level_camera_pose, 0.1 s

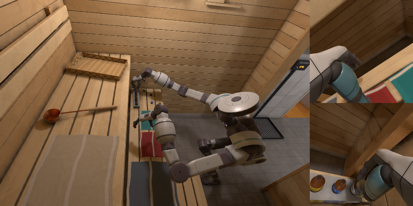R -95 1137 1418, -1 100 1, -97 -1 25, 16, tips 21 39 153, 30 75 154, 6 76 154. L 21 1062 814, 0 100 0, 100 0 4, 119, tips 22 14 152, 30 -130 154, 6 -130 154. Base. Camera 1230, 8 69 72, 99 -11 0
R476784604499600501403499525016t500500500i500500500m500500500 L505766453500600500600500504119t500500500i500500500m500500500 B500500500

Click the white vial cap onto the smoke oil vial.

R476785604499600501403499525002t500506498i500497499m500496499 L505766454
